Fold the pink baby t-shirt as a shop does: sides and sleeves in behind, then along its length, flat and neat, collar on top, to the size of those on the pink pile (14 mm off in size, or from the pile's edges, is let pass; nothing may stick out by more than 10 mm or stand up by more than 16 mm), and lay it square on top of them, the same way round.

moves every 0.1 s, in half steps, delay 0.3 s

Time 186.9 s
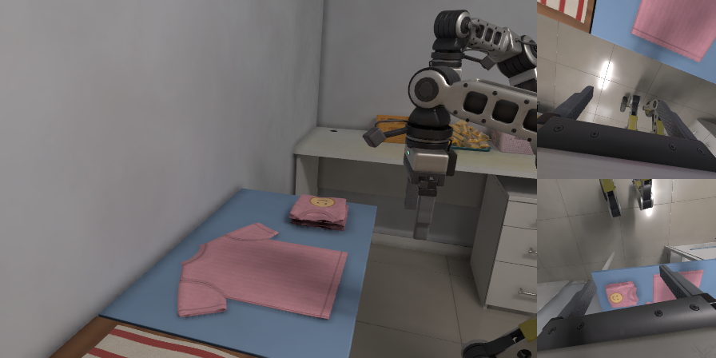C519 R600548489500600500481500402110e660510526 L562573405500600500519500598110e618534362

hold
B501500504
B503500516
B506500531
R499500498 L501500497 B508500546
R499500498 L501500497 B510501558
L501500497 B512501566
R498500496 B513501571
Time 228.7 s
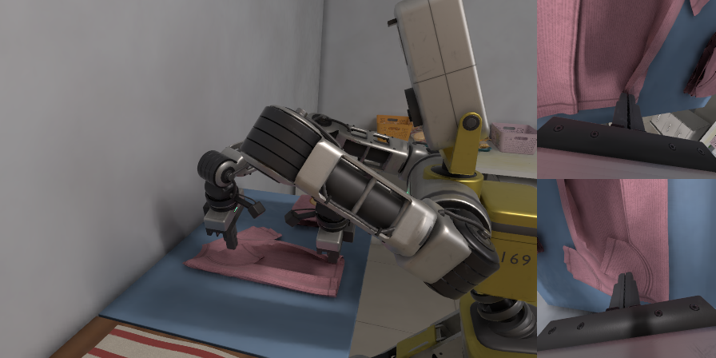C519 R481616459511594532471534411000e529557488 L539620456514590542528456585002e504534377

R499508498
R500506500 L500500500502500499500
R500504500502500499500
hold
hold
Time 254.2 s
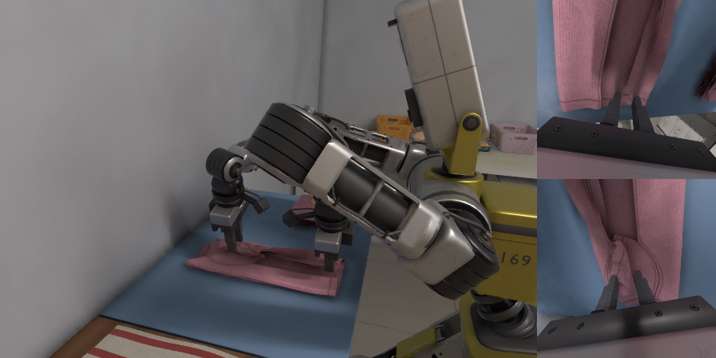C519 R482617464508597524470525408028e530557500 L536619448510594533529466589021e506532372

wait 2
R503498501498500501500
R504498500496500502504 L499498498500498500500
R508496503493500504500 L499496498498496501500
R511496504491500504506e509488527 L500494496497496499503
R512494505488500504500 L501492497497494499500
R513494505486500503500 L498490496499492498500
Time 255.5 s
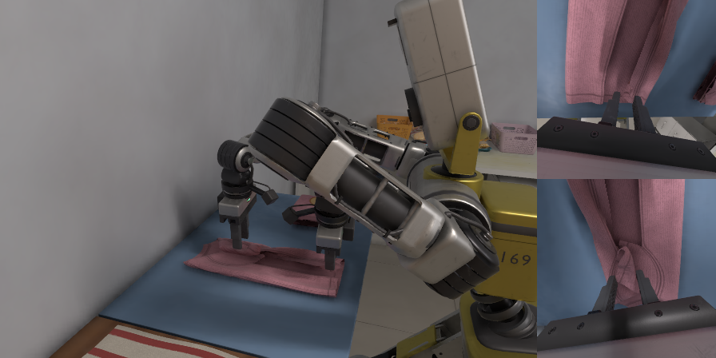C519 R486615465503600509470509405039e535555514 L536616447510595531522468592024e507531370

R508498503479500506500 L496490488494484496500
R505500502480500505500 L494490487496480496500
R503502501482500504505 L493492486496476496500
R500504500487500504500 L492492484493474495500
R500506500490500503500 L492492484493472495504
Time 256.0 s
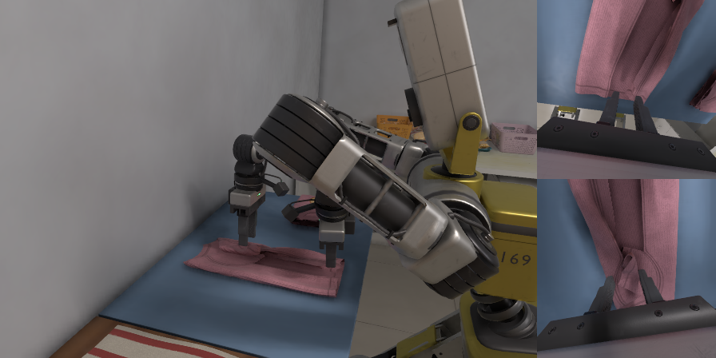C519 R489615466497599490470490405042e541558525 L535613444508596528509471595027e509529367

R500510500492500502500 L491492482495470494500e515486486
R500512500492500502500 L490494480495470494505e517486485
R500510500495500503500 L488494481493470495500
R500508500496500502503 L488494479493470495500
R500506500496500500500 L488494481493470495500
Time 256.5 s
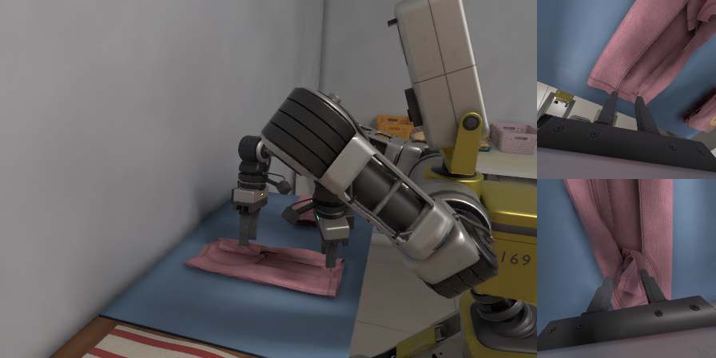C519 R490617466494598480470479407047e543561530 L533611440507597525483476596031e513526363

R499506498 L489498483492470493503
L488498486493470495500
R499500498 L491498487495470494500
R498500496 L494500487496470496500
R496500493 L493500490495470498500
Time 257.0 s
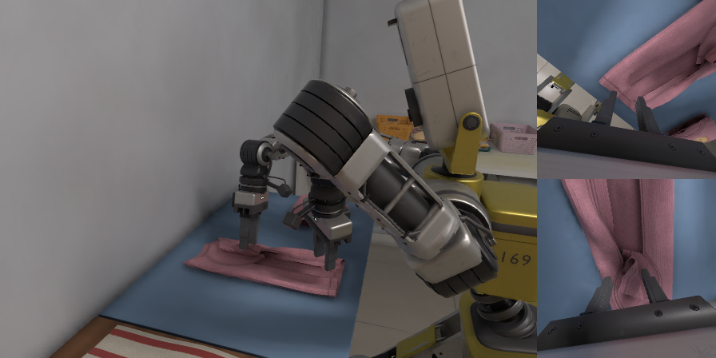C519 R490618466493597476470475408050e544563531 L530610435506598520456485588035e515524360

R496500491 L495500489495472498500e516484501
R495500489 L495500489496472496500e515488499
R494502487 L495500489496474496500
R493502486 L494500492496474497503
R490502485 L495502494496476497500
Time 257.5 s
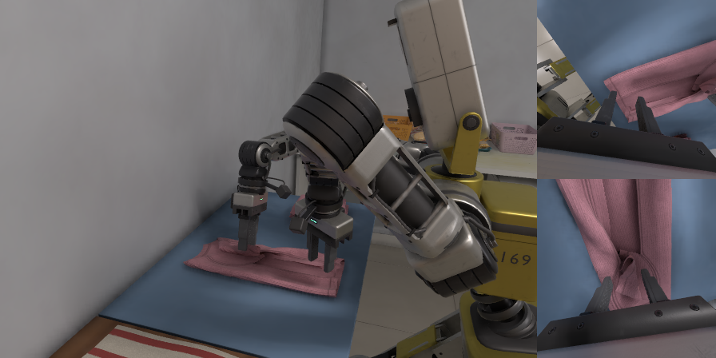C519 R489619465493597476470475408050e543563529 L528610432504598517433490574035e518522359

R489502483 L496502493496476497500e499500498
R490502480 L496502493496476497500e493508495
R490500480 L496502493496478497500
R490500480 L497502495496480497500
R488500481 L498502496497482499500
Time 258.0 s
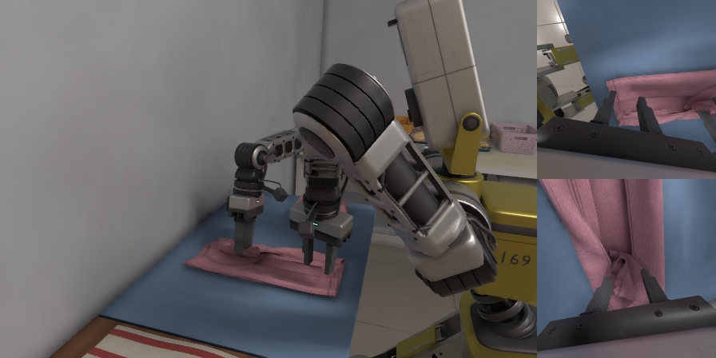C519 R486619461493597476470475408050e540563525 L527610430503599515417495556038e519521358

R489502478 L498502496499482498500
R488502477 L498502496499484498500e496504497
R487502478 L499502498497486499500
R485500478 L499502498497488499500
R487500478 L497500499499490498500
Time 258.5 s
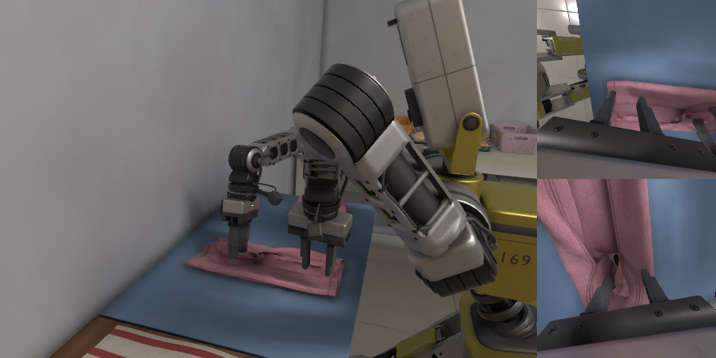C519 R484619455493597476470475408050e536563520 L526611428503599513409498540038e519521358

R487500478 L499500498499492498500
R487500478
R488500479 L500502500500498500500
R488500481 L500500500500498500500
R490500480 L500500500
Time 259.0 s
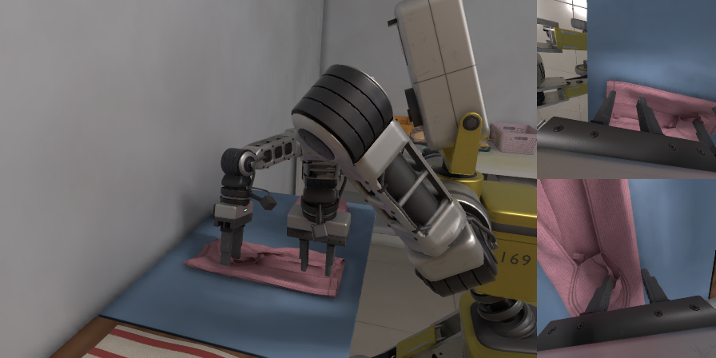C519 R480619449493597476470475408050e533564514 L526611428503599511405499532038e519521359

R491500482
R490500485
R491498487
R494496487
R495492489
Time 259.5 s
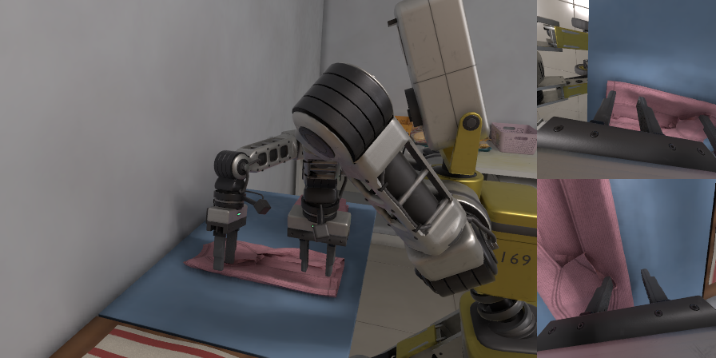C519 R477619444493597476470475408050e531564508 L526611428503599511405499531038e519520359

R496490491
R496490493
R497492495
R498494496
R499496498
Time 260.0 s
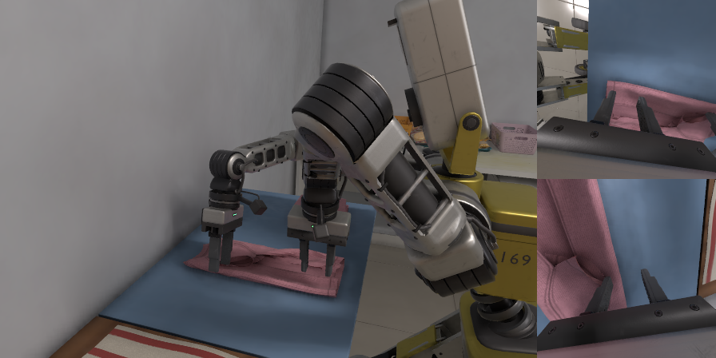C519 R476618441493597476470475408050e530564505 L526611428503599511405499531038e519520359

R499498498
hold
hold
hold
hold
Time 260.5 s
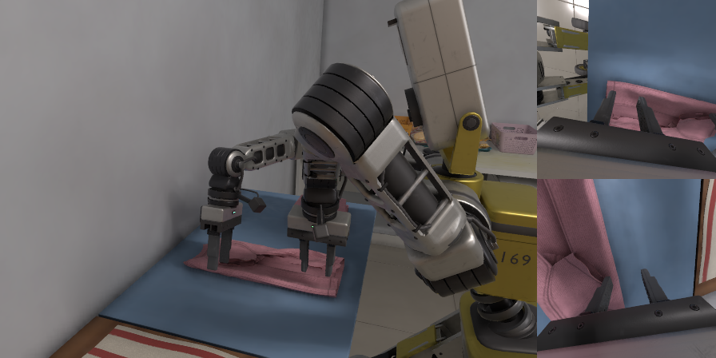C519 R475616440493597476470475408050e530563505 L526611428503599511405499531038e519520359

R501500502
R502498504500502500500
R502494508500506500500
R504492512502508499500
R505490515501508497500
R506488517501510497500
R507484519501512497500e509478513
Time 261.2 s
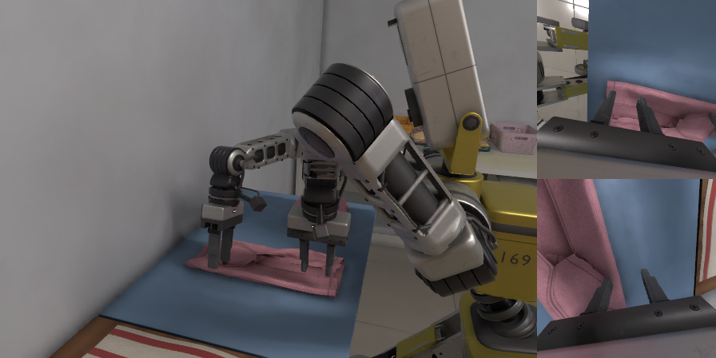C519 R476615442492597477467475409050e531562506 L526611428503599511405499531038e519520359

R509482522502514495500e509480513
R511482526502516495500
R511486528502518495500
R512488530502520495500
R515490530502520495500
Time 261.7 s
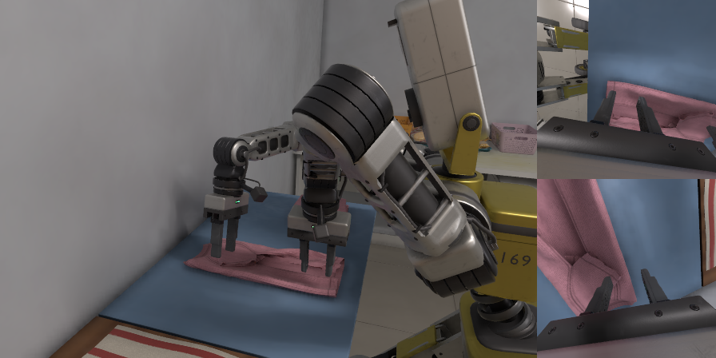C519 R478611447493597479456478413050e533559510 L526611428503599511405499531038e520521359

R517492534502524495500
R520496537503530492500
R524498539503534492500
R529498541503536492500
R534496541503538492500
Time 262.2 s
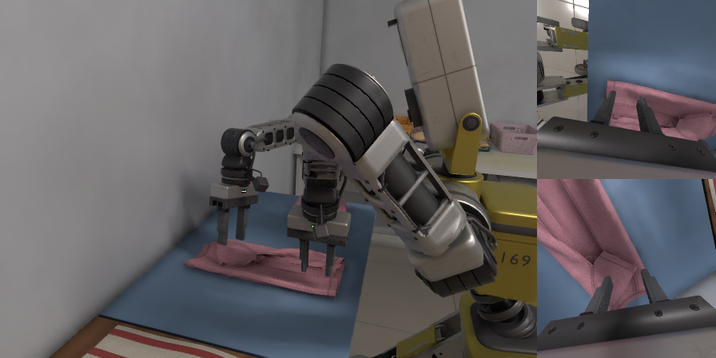C519 R482609456494598482437482425050e537556517 L526611428503599511405499531038e520521359

R537498540503538492500
R539500534503538492500
R538500528503538492497
R535500516503538492500e522478518
R531500509504538494500e516478510
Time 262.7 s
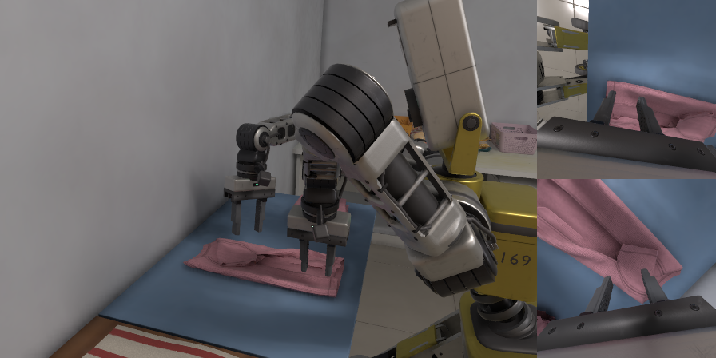C519 R491609466495599486414489450050e543553527 L526611428503599511405499531038e520521359

R530500501502536495500
R530502497502532495500
R529504495503530496500
R529506495503530496500 L500500500
R529508495503528496500
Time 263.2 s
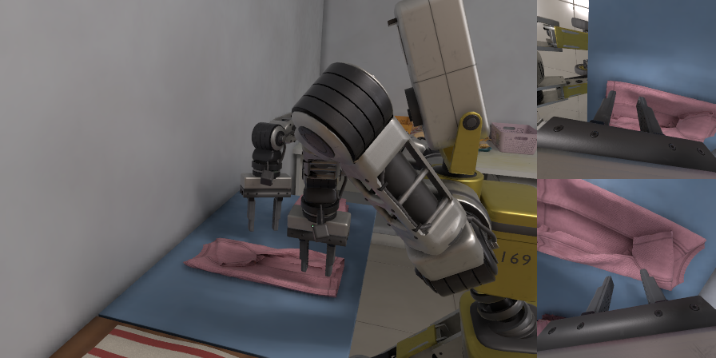C519 R500609468497599489402495481047e547548530 L526611428503599511405499531038e519520359

R530510494503528496500
R530510492503526496500
R528510493501524497500
R525510492501522497500
R523510493501520497500
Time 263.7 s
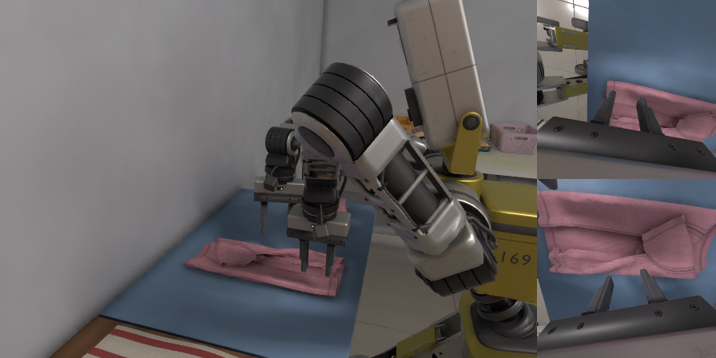C519 R508611467497600493400498507047e549546530 L526611428503599511405499531038e519520359

R521508494501516497500
R518506496501514497500e504488496
R515506495502512499500e502490495
R512506496502510499500e500494496
R508504498499508498500
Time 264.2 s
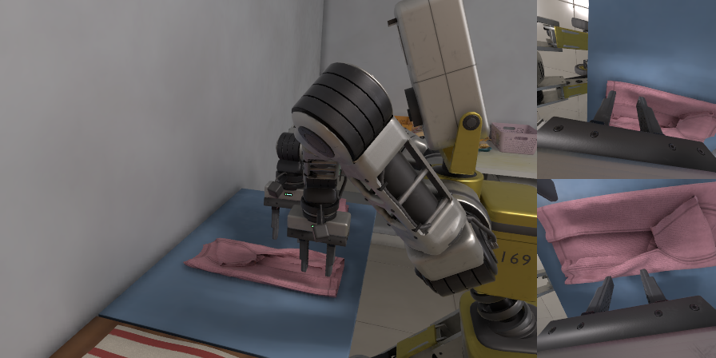C519 R514613465498600494403500525047e550544530 L526611428503599511405499531038e519521359

R506502499
R504500498500502500500
hold
hold
hold
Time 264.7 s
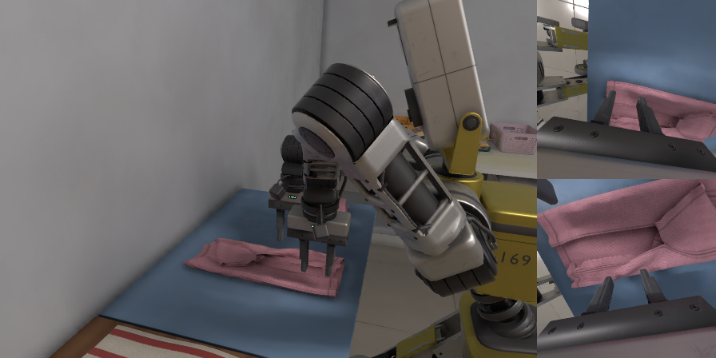C519 R516614464499600495405500531047e550543529 L526611428503599511405499531038e519521359

R501502497500500500497
R503504496500500500494
R504506496502500499500
R505508493502500499495
R509510491
R509514491502500499496
